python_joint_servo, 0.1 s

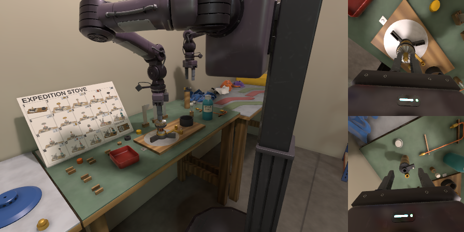R joints 115 66 -126 85 -78 11 43, 483 -458 221, 0 0 -100, -90 44 0, 62. L joints 90 21 -111 109 -70 -7 28, 377 48 125, 0 0 -100, 53 -85 0, 21. Torso joints 836. Base. Camera -113 674 434, 51 -78 -36, -84 -54 -4
right.servo_j([2.001, 1.157, -2.199, 1.483, -1.355, 0.185, 0.750])
right.gripper.move(0.062)
left.servo_j([1.565, 0.375, -1.934, 1.903, -1.226, -0.125, 0.497])
left.gripper.move(0.021)
torso.move(0.836)
base.move(0.000, 0.000, 0.000)

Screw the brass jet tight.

right.servo_j([1.984, 1.153, -2.207, 1.480, -1.330, 0.182, 0.754])
left.servo_j([1.506, 0.382, -1.901, 1.877, -1.251, -0.163, 0.938])
torso.move(0.845)
